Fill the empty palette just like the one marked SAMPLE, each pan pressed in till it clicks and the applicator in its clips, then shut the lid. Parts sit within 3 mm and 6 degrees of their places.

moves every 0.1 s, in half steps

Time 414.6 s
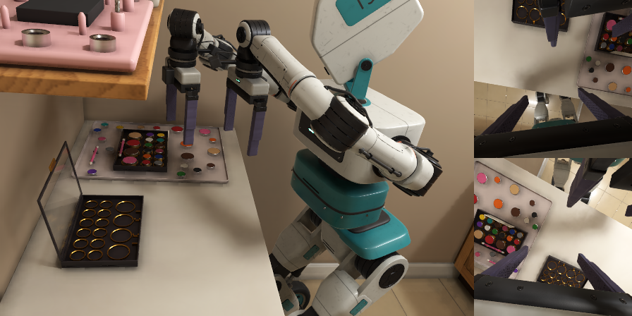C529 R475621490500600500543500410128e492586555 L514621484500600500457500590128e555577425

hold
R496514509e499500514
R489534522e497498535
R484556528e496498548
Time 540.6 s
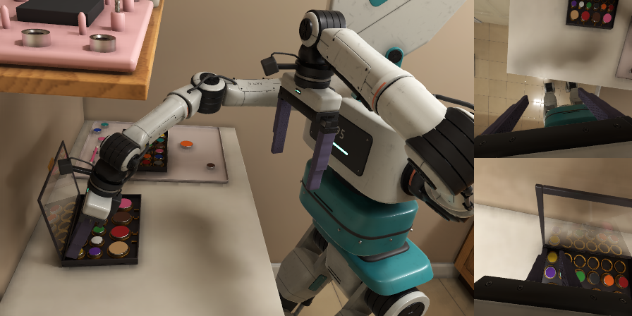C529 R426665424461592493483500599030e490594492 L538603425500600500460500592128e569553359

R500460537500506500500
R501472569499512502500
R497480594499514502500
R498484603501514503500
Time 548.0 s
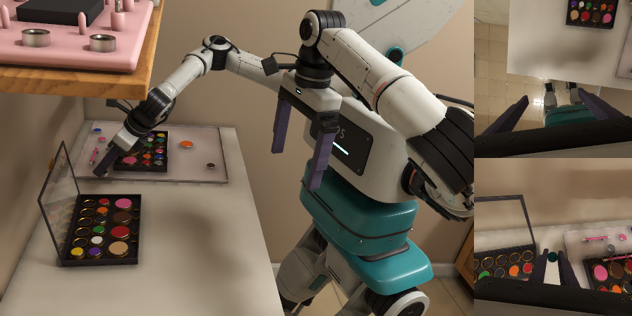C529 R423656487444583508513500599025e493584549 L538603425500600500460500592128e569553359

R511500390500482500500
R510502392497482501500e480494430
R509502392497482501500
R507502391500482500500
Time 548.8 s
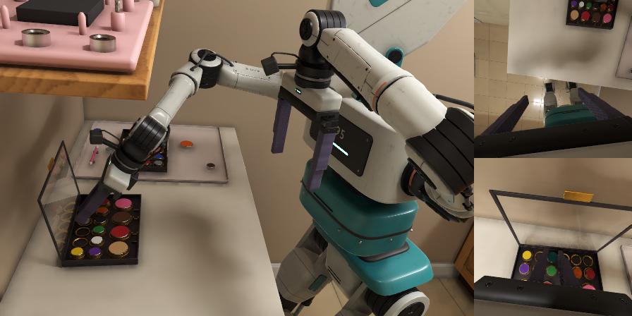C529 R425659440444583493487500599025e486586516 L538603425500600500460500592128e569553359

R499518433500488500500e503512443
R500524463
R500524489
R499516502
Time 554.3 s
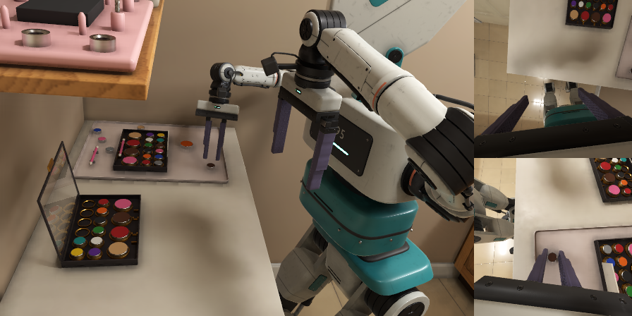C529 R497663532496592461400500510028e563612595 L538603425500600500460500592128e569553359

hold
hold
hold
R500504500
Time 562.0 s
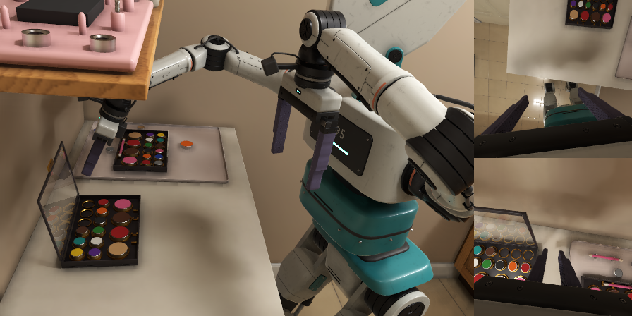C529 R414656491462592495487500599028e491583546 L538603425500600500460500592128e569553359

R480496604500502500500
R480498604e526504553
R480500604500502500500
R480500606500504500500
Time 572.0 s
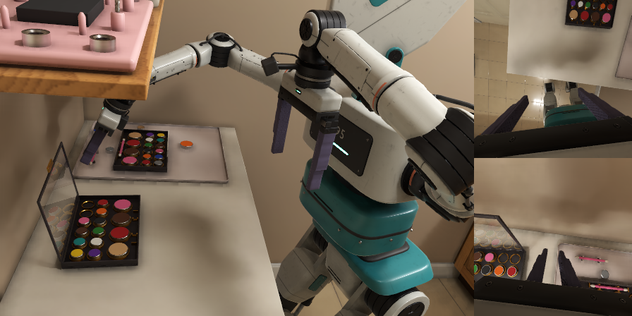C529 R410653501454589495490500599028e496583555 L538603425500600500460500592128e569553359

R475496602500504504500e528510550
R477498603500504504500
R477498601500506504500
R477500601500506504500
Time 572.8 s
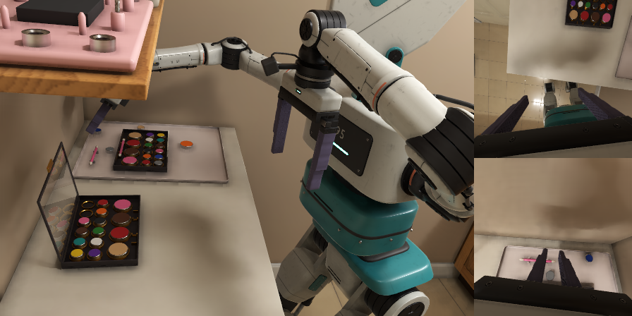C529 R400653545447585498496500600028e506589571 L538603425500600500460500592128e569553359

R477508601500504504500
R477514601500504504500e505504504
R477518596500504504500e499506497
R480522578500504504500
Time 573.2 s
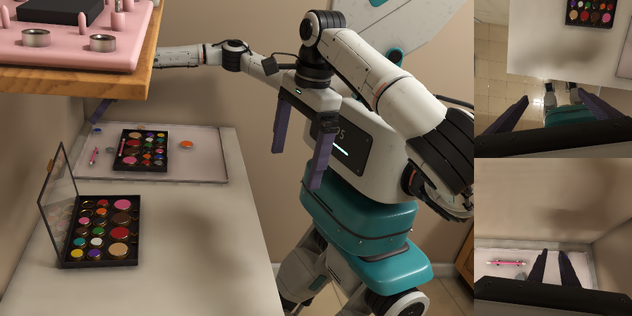C529 R395656567445583499498500600028e507591572 L538603425500600500460500592128e569554359

R486530557500504504500
R492530531
R498526510
R500514500
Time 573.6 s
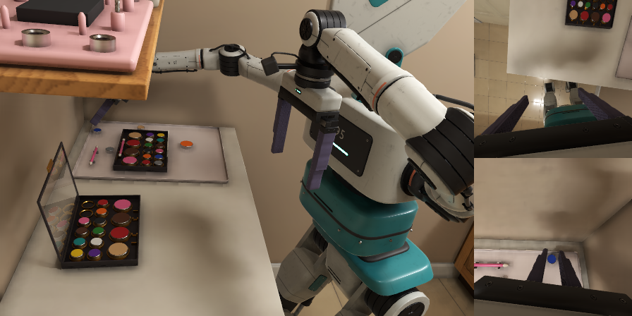C529 R394662575443582500500500600028e506594571 L538603425500600500460500592128e569554359

hold
hold
R500500500500500500508
hold
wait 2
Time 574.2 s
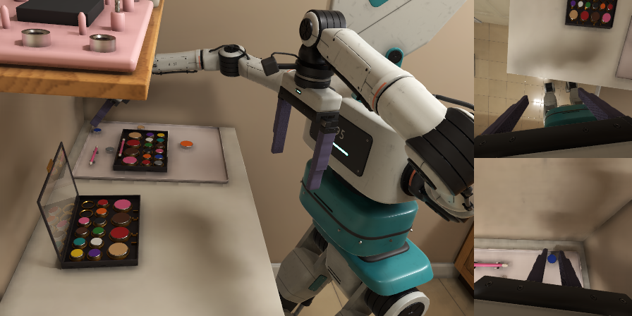C529 R394662575443582500500500600031e506594571 L538603425500600500460500592128e569554359

hold
hold
R500504500
R501516498
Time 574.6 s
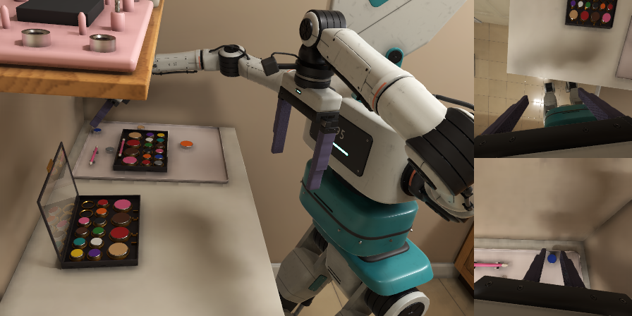C529 R394663575443582500500500600036e506595571 L538603425500600500460500592128e569554359

R501528498
R500532500
R500526500
R500514500
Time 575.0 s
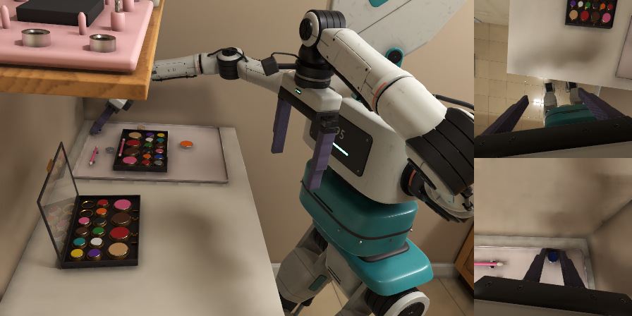C529 R394669575443582500500500600036e505597570 L538603425500600500460500592128e569554359

hold
hold
hold
R500500500500500500464
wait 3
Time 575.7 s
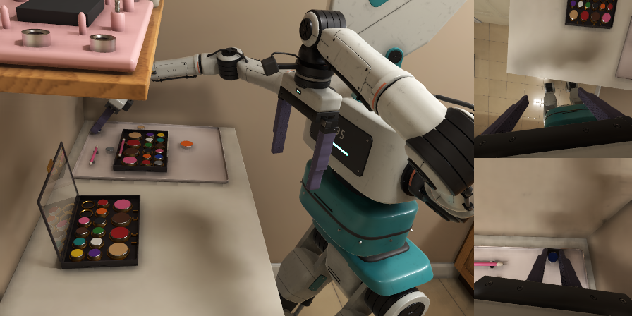C529 R394669575443582500500500600025e505597570 L538603425500600500460500592128e569554359

hold
hold
R500490500
R500472500
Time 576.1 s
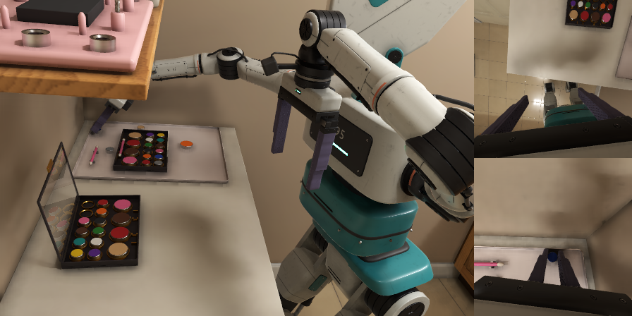C529 R394668575443582500500500600025e505597570 L538603425500600500460500592128e569554359

R505460483
R513462451500498500500
R517472425500496500500
R522480407501496498500
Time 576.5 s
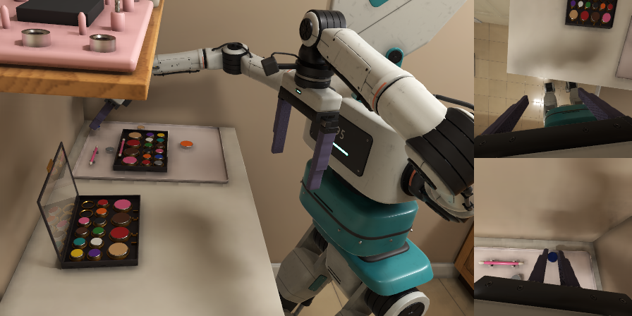C529 R396660563443582499498500600025e508593573 L538603425500600500460500592128e569554359

R525484400501496498500
R525488398498494499500
R523490397498494499500e493484491
R523494399e487482484
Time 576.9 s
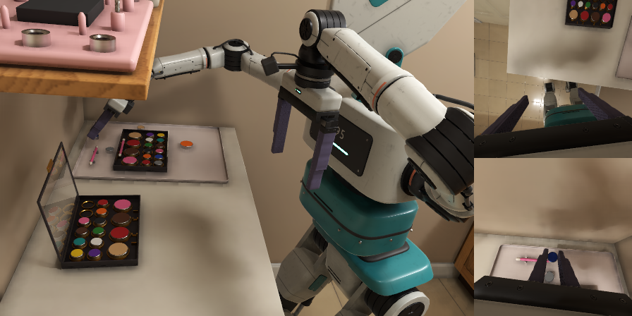C529 R401658541443582497495500600025e508590573 L538603425500600500460500592128e569553359

R523494397500496500500e484486481
R525496398500494500500e481490477
R525496398500494500500e477490471
R523496397498496499500e475488466
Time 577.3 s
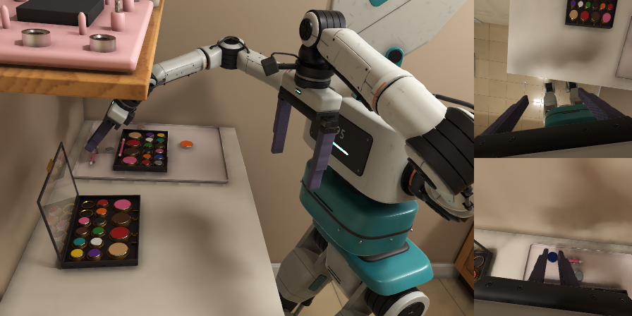C529 R407657518443582495492500600025e504588568 L538603425500600500460500592128e569553359

R523498397498496499500e472488461
R525498398500494500500e472486457
R525500398500494500500
R523500399500494500500
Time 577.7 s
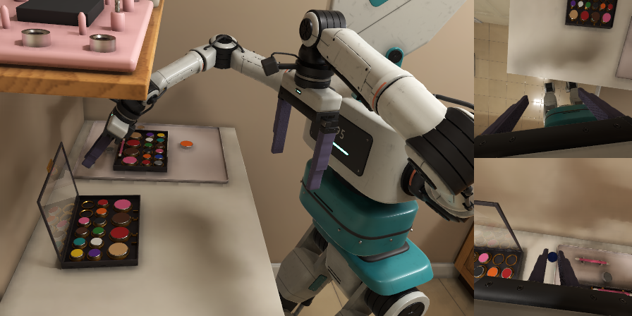C529 R412656496444582493488500599025e497585558 L538603425500600500460500592128e569553359

R523504399
R523504397498496499500
R525508398498494499500e475492434
R525508398500494500500
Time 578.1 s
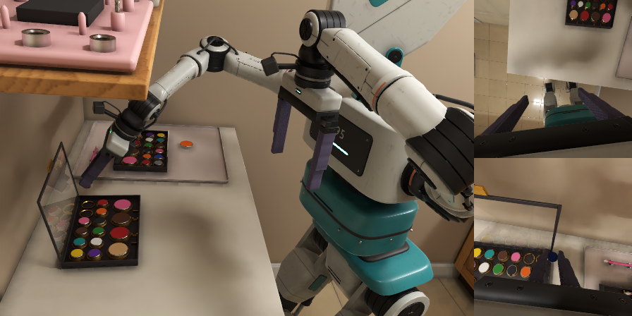C529 R417658474444583491485500599025e491584545 L538603425500600500460500592128e569553359

R521512409500496500500
R518518428
R512524453500498500500
R504526480
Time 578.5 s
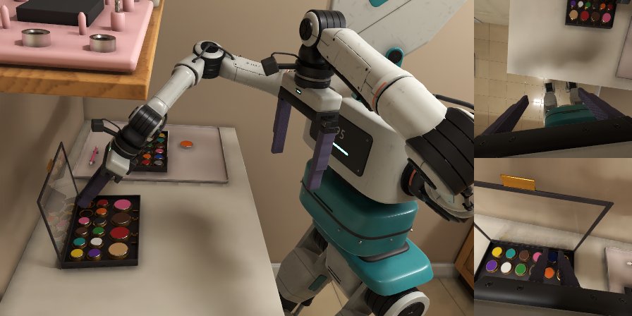C529 R420662460445583491483500599025e487585532 L538603425500600500460500592128e569553359

R501522496
R499510502
hold
hold
hold
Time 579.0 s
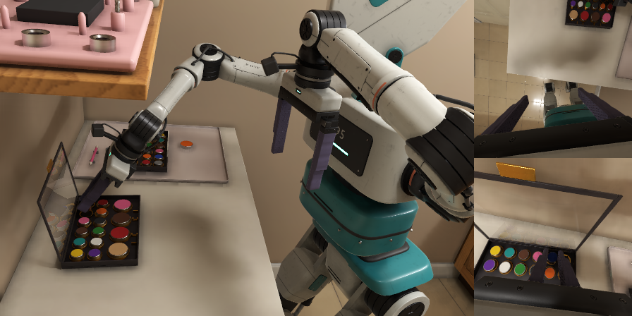C529 R420664460445583490483500598025e487586532 L538603425500600500460500592128e569553359

R500508500
R501516498
R501516498
R499510497
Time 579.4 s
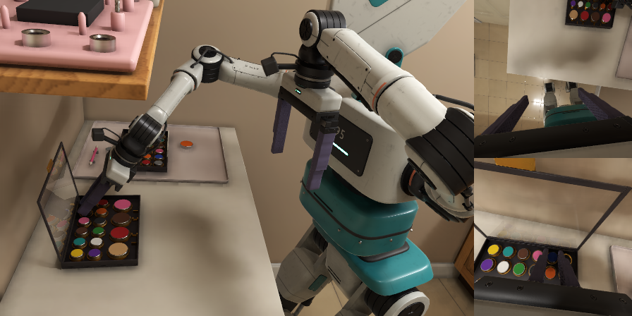C529 R420667460444583490483500598025e487587531 L538603425500600500460500592128e569553359

R499506497
R501506498
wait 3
R500502500500500500514
R500502500500500500503
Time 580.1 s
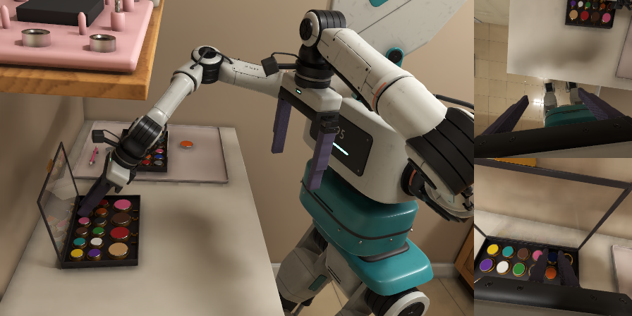C529 R420667460444583490483500599025e487588531 L538603425500600500460500592128e569553359

hold
hold
hold
hold
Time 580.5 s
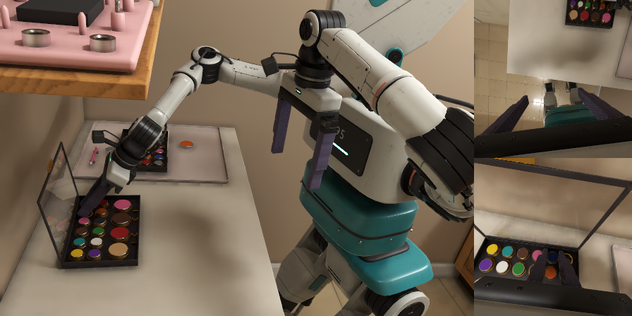C529 R420668460444583491483500599028e487588531 L538603425500600500460500592128e569553359

hold
hold
hold
R500480500
R500462506e504478510
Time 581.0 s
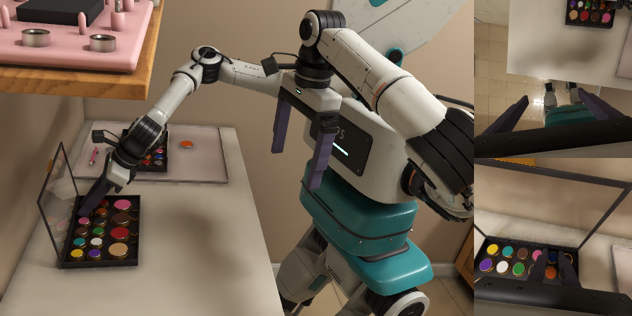C529 R420666460444583491483500599028e487587531 L538603425500600500460500592128e569553359

R496456533499500497500e509474532
R494464564500502496500e515482555
R491474589500502494500e520486568
R490480601501502492500
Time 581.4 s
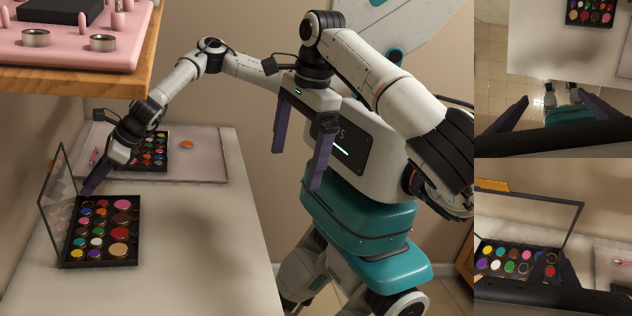C529 R419658472446584491484500599028e490583542 L538603425500600500460500592128e569554359

R490486606501504492500
R490490606503504493500
R488492605503504493500
R488494605501504492500
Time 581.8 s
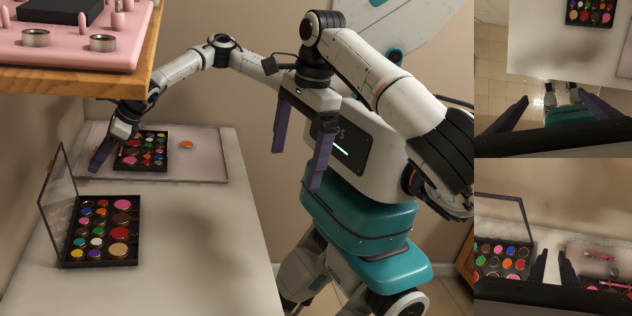C529 R417656495451587493486500599028e497584557 L538603425500600500460500592128e569553359

R490498606501502492500
R490500606500502494500
R490502606502504494500e528506539
R488504605503504493500e526502532
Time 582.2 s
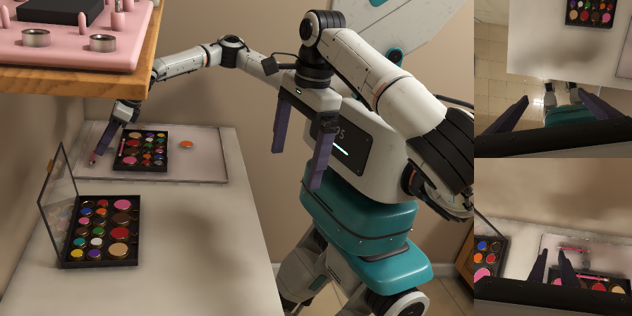C529 R415656518456589494488500599028e504586568 L538603425500600500460500592128e569554359

R488506605501504492500
R489512603501504492500
R492520585502502494500
R495524562501502496500
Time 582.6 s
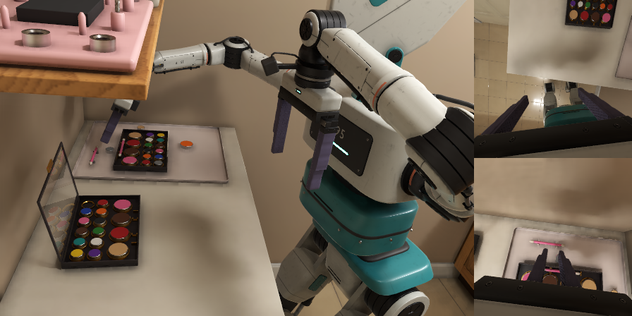C529 R413658539461592496490500599028e508589573 L538603425500600500460500592128e569553359

R498526533
R497524512
R499516502
R501506498
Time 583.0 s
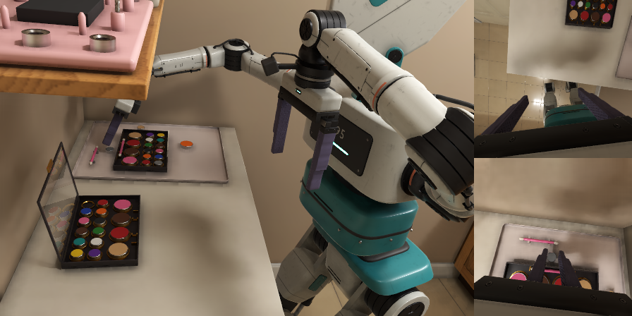C529 R412663544461592496491500600028e508590573 L538603425500600500460500592128e569553359

hold
R500500500
R500500500500500500508
hold
hold
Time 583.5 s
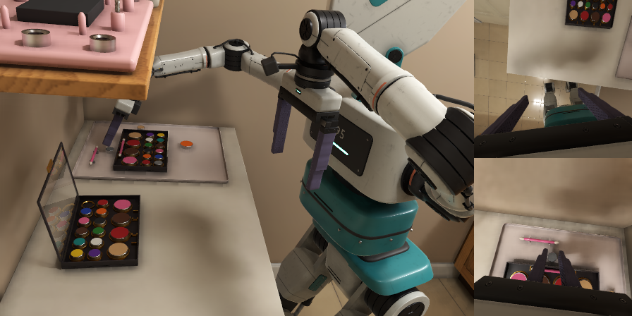C529 R412663544461592496491500600033e508590573 L538603425500600500460500592128e569553359

hold
R499502502
R497514501
R498528499
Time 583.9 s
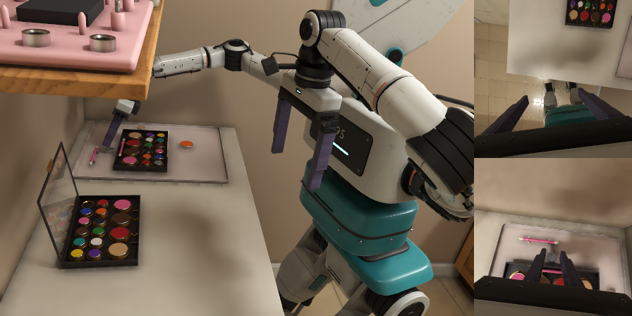C529 R412664544461592496491500600036e508591573 L538603425500600500460500592128e569553359

R501532498
R500524500
R500514500
hold
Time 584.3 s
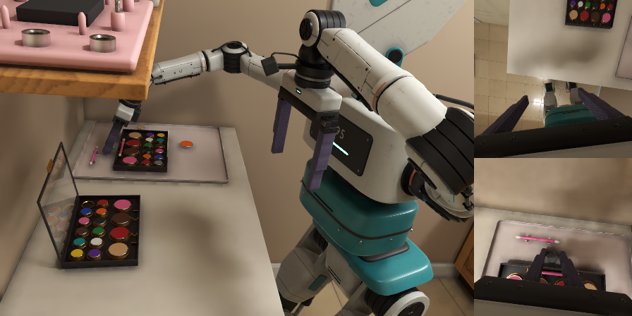C529 R412670544461592496491500600036e507592572 L538603425500600500460500592128e569553359

hold
hold
R500500500500500500464
hold
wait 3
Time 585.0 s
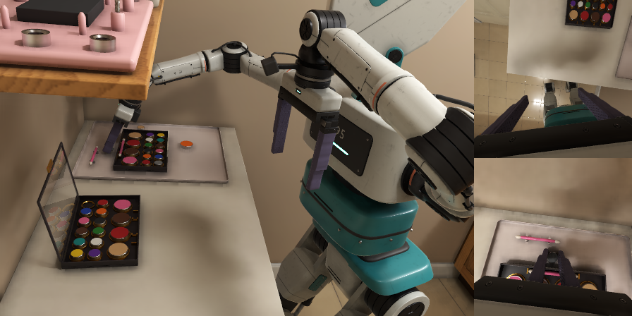C529 R412670544461592496491500600025e507592572 L538603425500600500460500592128e569553359

hold
R500490500
R500470500
R501458481
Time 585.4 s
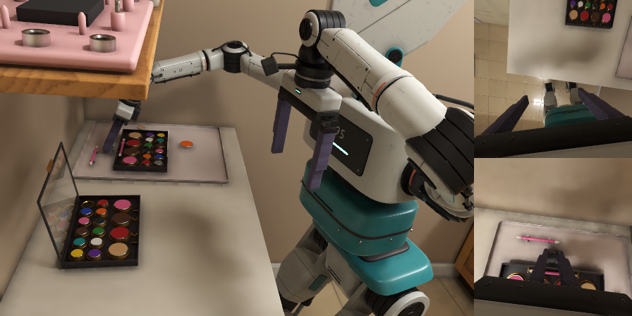C529 R412667544461592496491500600025e508591573 L538603425500600500460500592128e569553359

R505460448500498500500
R506470419e480476475
R507476400500496500500
R510482394
